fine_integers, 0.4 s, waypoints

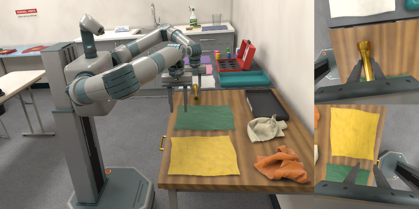R 511 -217 979, 0 0 -100, -100 0 0, 50. L 582 239 873, 0 0 -100, 100 4 0, 35. Base. Camera 604 -1266 1497, -16 89 -42, 99 14 -9
51072,-21668,97854,-22236,22156,8,5047,58163,23891,87255,21742,22651,-29,3521,0,0,0

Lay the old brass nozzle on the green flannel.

51082,-21730,97820,-22233,22154,13,5047,58860,7631,87822,20753,23507,0,41,-14,20,3
